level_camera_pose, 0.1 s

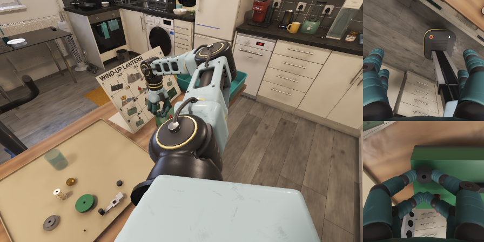R -94 525 591, 9 99 -12, 82 0 57, 17, tips 19 -16 130, 19 17 131, -19 5 126, -19 -5 126. L -303 279 -275, 0 100 0, 12 0 99, 112, tips 19 66 131, 19 -66 131, -19 -66 131, -19 66 131. Base. Head -83 44. Camera 624, 0 69 72, 100 0 0
R476631398509599488582500557017t500500500i500500500m500500500r500500500 L424570181500600500512500599112t500500500i500500500m500500500r500500500 B500500500 E500500

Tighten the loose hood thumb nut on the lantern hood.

R474631397499599485600500499002t500530482i500457470m500472479r500527480 E501500
